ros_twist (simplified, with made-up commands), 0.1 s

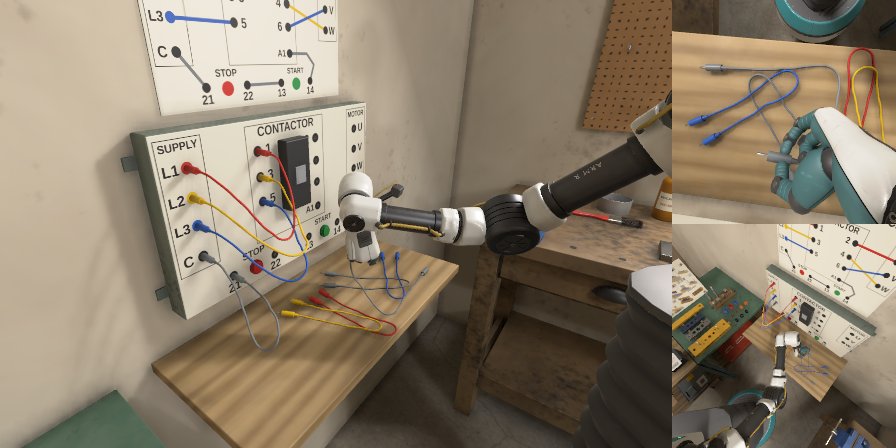R 403 -595 102, 2 -81 -59, -25 56 -79, 2, tips 17 34 107, 20 56 108, 6 45 63, -11 43 55, -22 42 50. Base. Camera 598 222 549, -14 -90 -41, -99 16 -2

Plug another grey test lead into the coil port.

twist: {linear: {x: 0.016, y: 0.018, z: 0.051}, angular: {x: -0.02, y: -0.43, z: -0.53}}
gripper: {position: 0.000}
thumb: {thumb_x: 0.000, thumb_y: 0.000, thumb_z: 0.000}
index: {index_x: 0.000, index_y: 0.000, index_z: 0.000}
middle: {middle_x: 0.000, middle_y: 0.000, middle_z: 0.000}
ring: {ring_x: 0.000, ring_y: 0.000, ring_z: 0.000}
little: {little_x: 0.000, little_y: 0.000, little_z: 0.000}
cmd_vel: {linear: {x: 0.000, y: 0.000}, angular: {z: 0.00}}
